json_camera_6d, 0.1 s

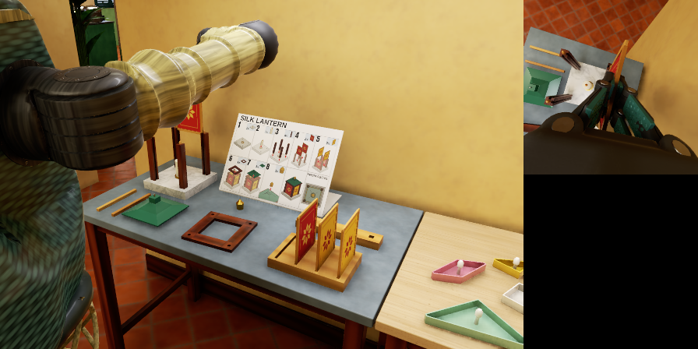R -273 -291 1588, -42 71 57, 49 -35 80, 3. Base. Camera 718, 0 -91 -41
{"arm": {"position": [-0.273, -0.291, 1.588], "rotation": [-0.763, -0.613, 0.204, 0.493, -0.349, 0.797], "gripper": 0.003}, "base": [0.000, 0.000, 0.000]}

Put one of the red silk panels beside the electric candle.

{"arm": {"position": [-0.273, -0.286, 1.590], "rotation": [-0.763, -0.613, 0.204, 0.493, -0.349, 0.797], "gripper": 0.000}, "base": [0.000, 0.000, 0.000]}
